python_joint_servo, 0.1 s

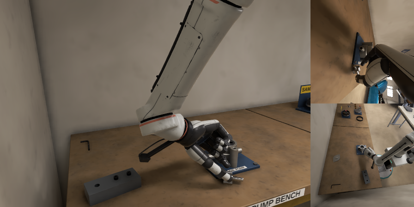R joints -17 24 123 -84 82 64, 463 -89 44, -48 -52 -70, 72 -69 2, 25, tips 21 34 177, 22 100 178, 9 62 105, -14 57 94, -30 55 84. Torso joints 518. Base. Camera 64 348 399, 85 -45 -26, -47 -88 -3
arm.servo_j([-0.294, 0.420, 2.147, -1.466, 1.427, 1.118])
arm.gripper.move(0.025)
arm.move_thumb(0.021, 0.034, 0.177)
arm.move_index(0.022, 0.100, 0.178)
arm.move_middle(0.009, 0.062, 0.105)
arm.move_ring(-0.014, 0.057, 0.094)
arm.move_little(-0.030, 0.055, 0.084)
torso.move(0.518)
base.move(0.000, 0.000, 0.000)

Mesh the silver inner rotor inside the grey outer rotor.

arm.servo_j([-0.293, 0.456, 2.149, -1.473, 1.398, 1.170])
arm.move_index(0.021, 0.099, 0.178)
arm.move_middle(0.009, 0.062, 0.106)
arm.move_little(-0.030, 0.055, 0.085)
